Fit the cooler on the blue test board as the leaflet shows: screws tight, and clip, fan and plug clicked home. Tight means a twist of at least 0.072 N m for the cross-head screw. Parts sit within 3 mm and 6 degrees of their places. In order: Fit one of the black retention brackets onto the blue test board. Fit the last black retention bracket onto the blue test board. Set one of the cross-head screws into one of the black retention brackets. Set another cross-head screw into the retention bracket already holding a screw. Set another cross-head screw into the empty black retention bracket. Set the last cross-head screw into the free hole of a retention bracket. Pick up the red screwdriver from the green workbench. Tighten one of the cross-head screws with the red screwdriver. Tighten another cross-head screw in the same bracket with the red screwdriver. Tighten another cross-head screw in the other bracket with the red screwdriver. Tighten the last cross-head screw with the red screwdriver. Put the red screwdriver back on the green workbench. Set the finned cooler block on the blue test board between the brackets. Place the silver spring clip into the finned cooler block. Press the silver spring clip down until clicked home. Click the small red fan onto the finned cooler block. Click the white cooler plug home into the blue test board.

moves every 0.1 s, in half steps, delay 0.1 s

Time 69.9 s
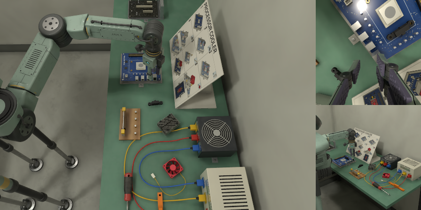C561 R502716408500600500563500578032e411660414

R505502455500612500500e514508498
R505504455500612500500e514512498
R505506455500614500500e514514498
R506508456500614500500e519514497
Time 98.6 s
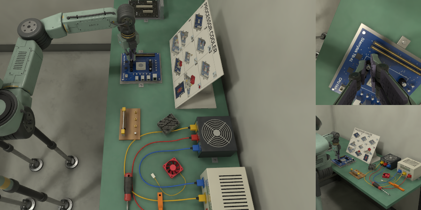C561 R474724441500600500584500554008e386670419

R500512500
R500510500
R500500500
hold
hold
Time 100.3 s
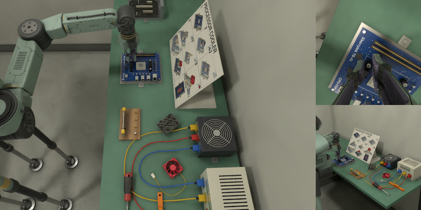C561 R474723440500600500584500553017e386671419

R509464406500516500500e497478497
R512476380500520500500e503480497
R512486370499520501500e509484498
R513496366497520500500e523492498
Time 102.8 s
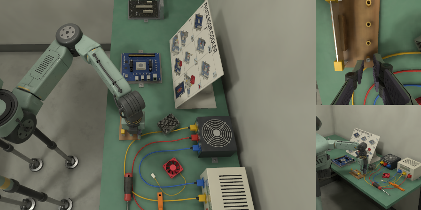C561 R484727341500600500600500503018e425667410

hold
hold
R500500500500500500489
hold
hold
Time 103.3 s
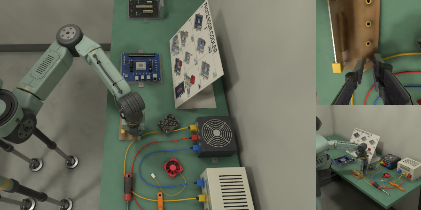C561 R484728341500600500600500503016e425667410

hold
hold
hold
R500500500500500500497
hold
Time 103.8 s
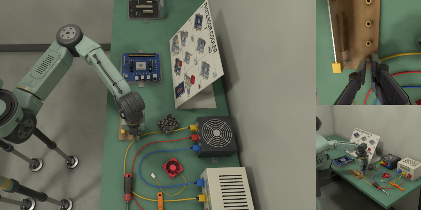C561 R484728341500600500600500503008e425667410

hold
hold
hold
R500482503e497486500
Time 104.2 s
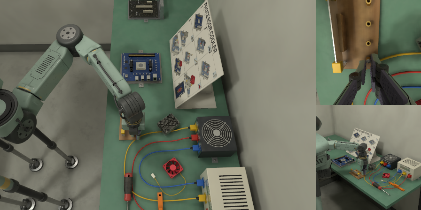C561 R484728341500600500600500503008e425667410

R498460507500502500500e490476501
R496440531500506500500e471470507
R493432561500512500500
R492436589500516500500
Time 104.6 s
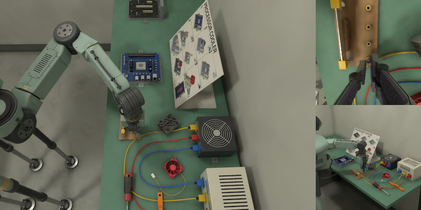C561 R484721344500600500600500501008e423664410

R487452604500520500500e427500526
R486474615500520500500e422506525
R486490618500520500500e427514521
R486500621501520501500e434520517
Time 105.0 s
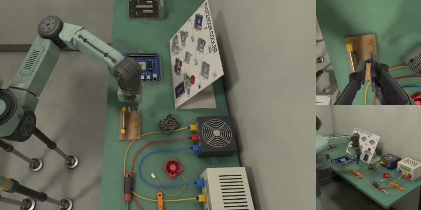C561 R482711364501600500599499488008e408663415

R488502620501520501500e439512513
R486502624501520501500e437486506
R485504622501520499500e443488503
R486512618501520499500e455504504
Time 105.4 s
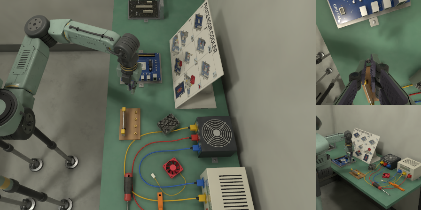C561 R479711390500600499597500474008e394664418

R488526614501520499500e469520504
R489538607503520500500e477528505
R490544596503518500500e484528504
R493538566500514500500e491520502
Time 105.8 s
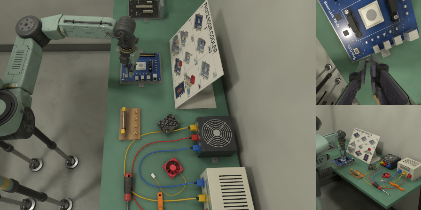C561 R476715414500600500592500461008e386668419

R497528544500510500500
R499514520
hold
hold
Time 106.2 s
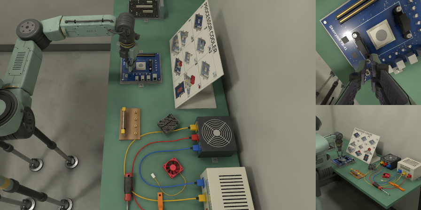C561 R474721424500600499589500454008e385671419

R500500500
hold
R500502500
R501504499
R501508499
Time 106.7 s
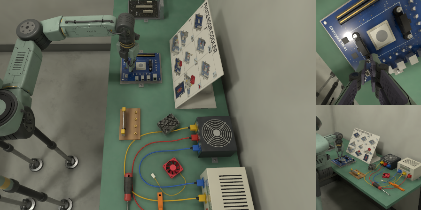C561 R474722425500600500589500454008e385671419

R500510500
R500512500
R500512500
R500512500
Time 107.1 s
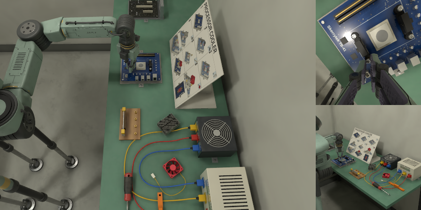C561 R474724424500600500589500454008e385672419

R500512500
R500512500
R500510500
R500500500
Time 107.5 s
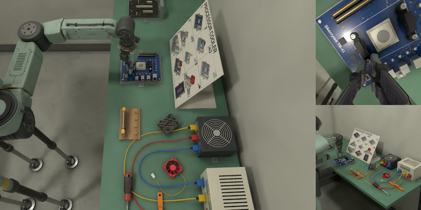C561 R474726424500600500589500454008e385674419

hold
hold
hold
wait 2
R500500500500500500507
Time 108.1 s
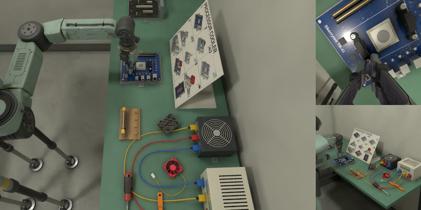C561 R474726424500600500589500454008e385674419

hold
hold
hold
hold
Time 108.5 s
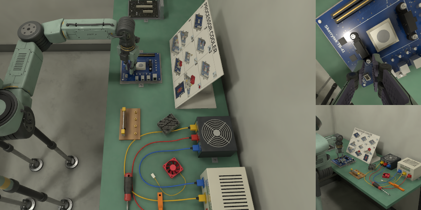C561 R474726424500600500589500454015e385674419

hold
R500478497
R502460487500500500535
R502456449496494501500
R503468411491490505500e514480498
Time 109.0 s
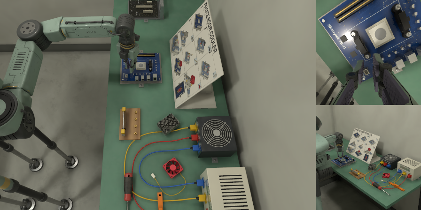C561 R475721422500600499589500454019e385672419

R504480383487486506500e523486498
R504490374485486508500e528494498
R505496366484486506500e531500499
R505498366484484506500e534504499
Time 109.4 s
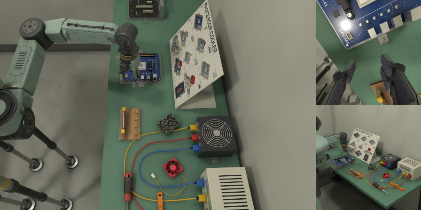C561 R475717399496600491593500463050e389670419

R505500366483484505500e538506497
R505500366483484505500e543508496
R506500367483486505500e547510495
R506500367483486505500e548508494
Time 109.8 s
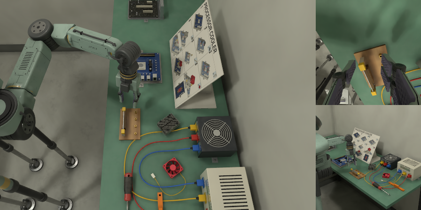C561 R477717371494598480597500474050e396670419

R505502369481486503500e553510490
R505502366481484503500e554508488
R507500369483484502500e557504486
R506502367483484502500e559506484
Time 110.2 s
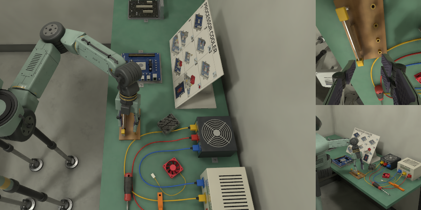C561 R478717343495595468599500484050e407671417

R506504370482486501500e562508479
R507504369482486501500e566508475
R506506373483486499500e568512471
R505508384484486501500e564508469
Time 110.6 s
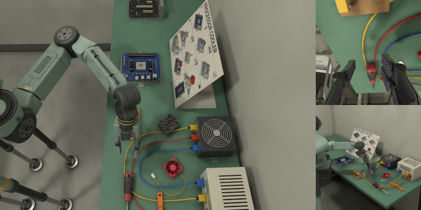C561 R479717316497590457600500494050e421672412

R504506410487490501500
R504504439492492500500
R503502470
R502502490
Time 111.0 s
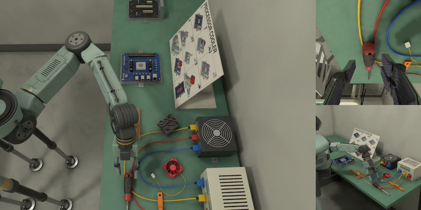C561 R480719300500587451600501501050e432673407

R501500499499500499500
hold
R501502499
R500516492
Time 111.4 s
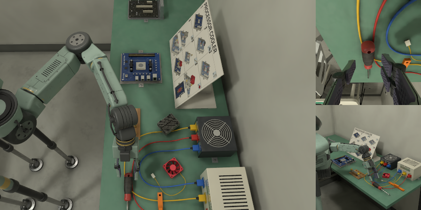C561 R480719299501587450600500501050e433673407

R499530482
R500540476e519512488
R501544475e520508487
R501540477
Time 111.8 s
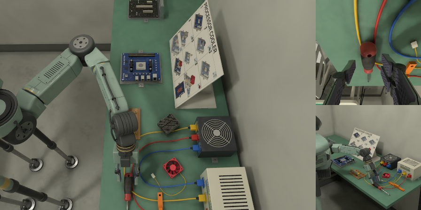C561 R480725295500587450600500501050e435675405

R501530483
R499518490
hold
hold
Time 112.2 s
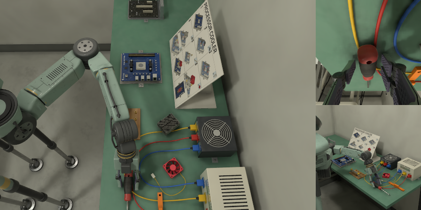C561 R480730292501587450600500501050e438677403

R500500500500500500470
hold
hold
hold
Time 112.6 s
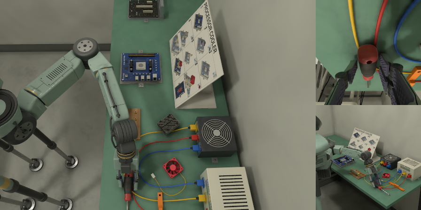C561 R480730292501587450600500501039e438677403

hold
hold
hold
hold
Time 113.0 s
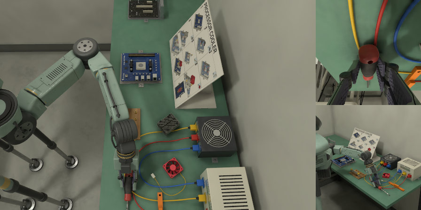C561 R480730292501587450600500501032e438677403

hold
hold
R499482499503500500500
R500458497511500501500
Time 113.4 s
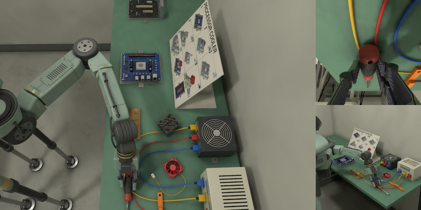C561 R480730292501587450600500501032e438677403

R502426496528508498500e540412458
R502404496544516498500e554374429
R499398493551524497500e555366406
R499402490554530494500e556394395
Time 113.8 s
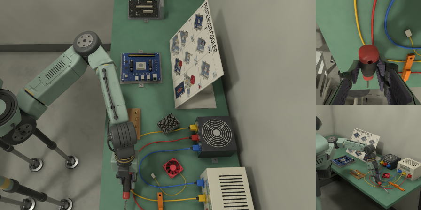C561 R480714292499596471600499494032e445662395

R498418491554538491500e561450398
R499432493553546487500e557470399
R497444494552548483500e537454407
R497448494552548477500e515434413
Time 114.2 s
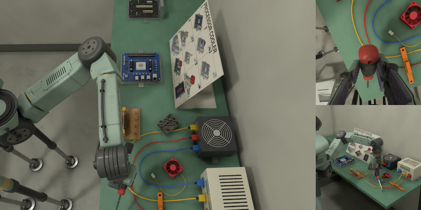C561 R480698290504599509594500465032e457647375

R496454496548548472500e499432422
R494464497545548469506e490440436
R496474498544548465500e498464445
R494488497543546461500e508484449
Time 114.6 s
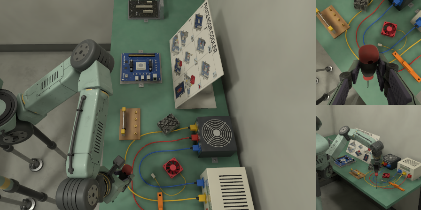C561 R479690289532587537576500435032e458634359

R494508497539540456500e506484451
R496522498535536455500e502482446
R496524498526526466500e505490455
R496522498514516479500
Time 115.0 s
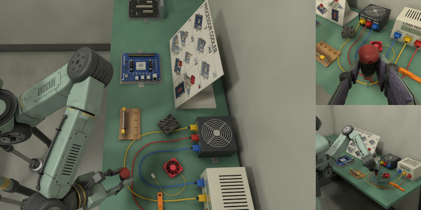C561 R478692289567561544555500416032e459630348

R497522500
R499522501501502499500
R500522500
R500520500
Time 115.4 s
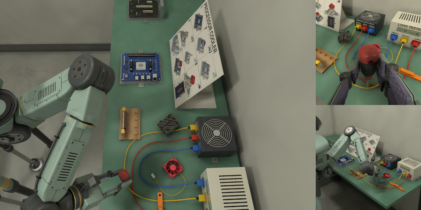C561 R477695289572554543551500414033e460630343

R503522500495500507500
R504520502492500515500
R504520502485500528500
R506518503477500540500
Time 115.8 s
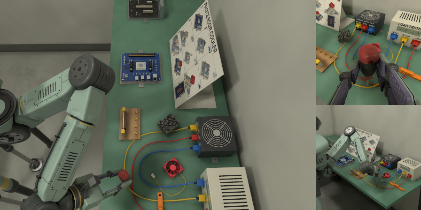C561 R477696289570557542551500414033e461631343

R507518505472500550500
R508516503468500557500
R508516503465500559500e494558597
R510516505463500558500e491558585
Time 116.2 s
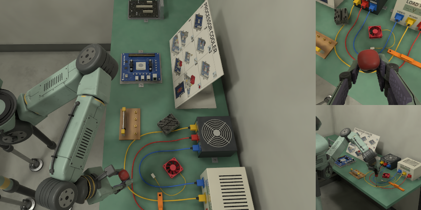C561 R478695289547583529552501414033e461639359

R508516506463502558500e495570572
R508514503463502558500e501580561
R507514502468500551500e501564543
R506514503477500540490e499544528
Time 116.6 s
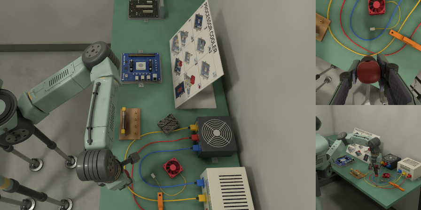C561 R480695290511599506551500414032e460650373

R503514503486500523500e498524515
hold
R500512497
hold
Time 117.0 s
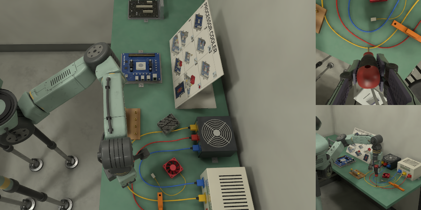C561 R480696291498600499552500414031e459655376

hold
hold
R501492504497498503500
R499474514497488503500
R499462544499450501500e464474538
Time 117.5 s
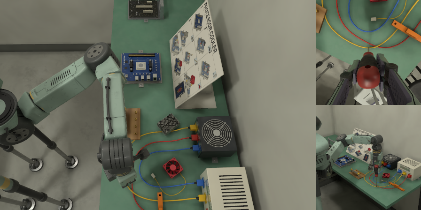C561 R480695291497600499552501414031e459655376

R497462571500412500500e439460561
R499470588500392500500e422456571
R499476591500390500500e415458567
R497482595501388501500e408460562
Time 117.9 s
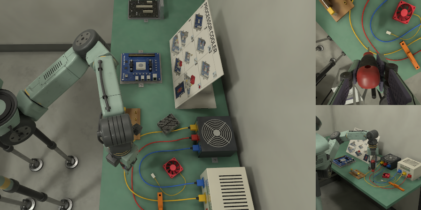C561 R480688303499600497588500452031e448648387

R497484595501388501500e408464554
R498488596501388501500e423490552
R498492596500388500500e424498548
R498494599500386500500e420494540
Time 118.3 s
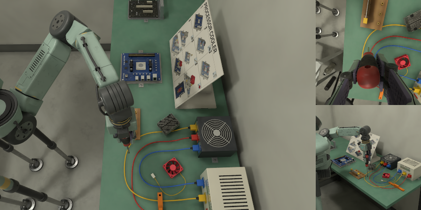C561 R479685323501600497595500530031e430642399

R497494598501386501500e428500534
R497494598501388501500
R498496599501388501500
R497494598501386501500e435494518
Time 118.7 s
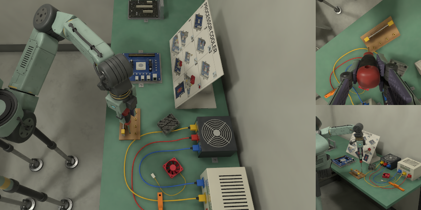C561 R479684343503600498544501590031e414643406

R497494595500388500500e445504517
R498494596500386500500e454514518
R498494596501388501500e456504511
R498494596501388501500e463508510
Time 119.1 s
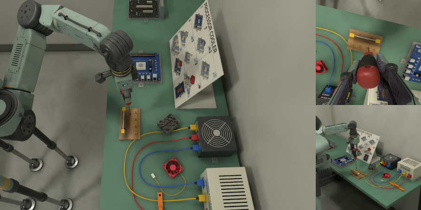C561 R478683364503600500465501594031e402643410

R497494598500388500500e464506508
R497496595500390500500e469506507
R497498598500388500500e470500503
R498500596500388500500e477500502
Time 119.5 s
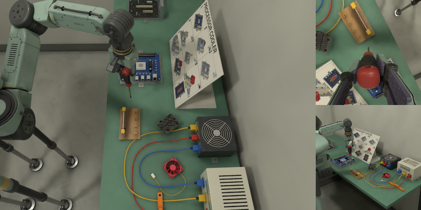C561 R477681384502600501408501540031e394644412

R497500595501388499500e480502502
R498502596503388500500e487502501
R497506598500388500500e487494498
R497508595500390500500e494500500
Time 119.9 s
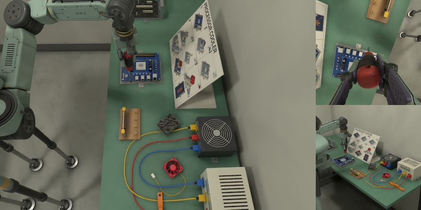C561 R477682404500600502408501461031e390644412

R497510592501392499500e497500500
R498510572503414500500
R499506550503438500500
R500502527501466499500
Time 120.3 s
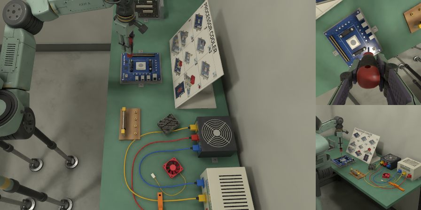C561 R476684422499600501458500409031e389644412

hold
hold
R500500500501500501500
R500500500
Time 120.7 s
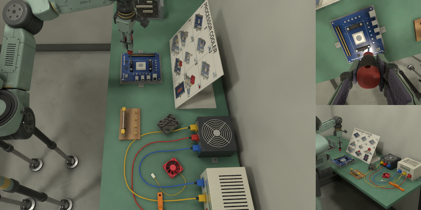C561 R476684426499600501472501404031e389644412

R500500500500500500500
hold
R497510500499492499500
R496520501497486500500
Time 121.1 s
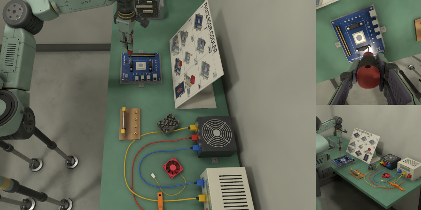C561 R476684426499600502472501404031e390644412

R496524501
R499520501500504500500
R500514500500544500500e497512506
R500506500500586500500e498518507
